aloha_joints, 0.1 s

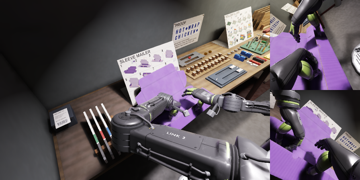R joints 11 27 -52 122 -26 -69 59, 429 -75 871, 42 3 -91, 90 6 42, 87, tips 14 -3 125, 21 99 125, 4 99 125, -13 100 122, -28 100 105. L joints 77 32 -111 95 80 -30 -9, 436 41 822, -1 5 -100, -29 96 5, 18, tips 15 -28 124, 21 -59 124, 4 -63 124, -12 -65 122, -28 -67 109. Torso joints 467. Base. Camera 117 441 1495, 64 -34 -69, -52 -85 -7
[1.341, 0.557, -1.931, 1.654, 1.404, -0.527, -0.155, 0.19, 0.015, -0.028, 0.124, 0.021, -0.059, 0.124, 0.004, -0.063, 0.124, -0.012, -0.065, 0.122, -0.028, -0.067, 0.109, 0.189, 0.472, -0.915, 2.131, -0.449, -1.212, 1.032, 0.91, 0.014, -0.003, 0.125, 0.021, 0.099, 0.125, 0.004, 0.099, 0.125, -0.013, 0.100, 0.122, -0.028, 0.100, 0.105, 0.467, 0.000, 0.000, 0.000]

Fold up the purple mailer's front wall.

[1.323, 0.548, -1.944, 1.631, 1.396, -0.525, -0.162, 0.36, 0.015, -0.024, 0.125, 0.022, -0.076, 0.128, 0.004, -0.071, 0.128, -0.012, -0.065, 0.122, -0.028, -0.067, 0.109, 0.252, 0.438, -0.863, 2.160, -0.195, -1.398, 0.914, 0.72, 0.017, 0.006, 0.126, 0.021, 0.099, 0.126, 0.004, 0.099, 0.125, -0.013, 0.100, 0.122, -0.028, 0.100, 0.105, 0.467, 0.000, 0.000, 0.000]
